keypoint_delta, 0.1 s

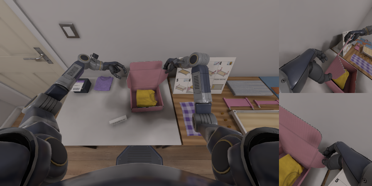R 187 477 501, -26 96 5, -24 -11 96, 0, tips 14 42 124, 24 54 125, 5 54 123, -10 43 56, -22 42 51. L -120 484 479, 68 62 -39, -50 0 -87, 47, tips 15 -16 124, 24 -78 125, 6 -78 125, -9 -41 66, -22 -39 59. Base. Head 0 56. Camera 1487, 0 83 56, 100 0 0

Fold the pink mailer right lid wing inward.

R500500500500500500500500500t497526486i496484493m500492496r500500500l501499501 L512501498498500497503499505t500500500i500500500m500500500l500500500 B500500500
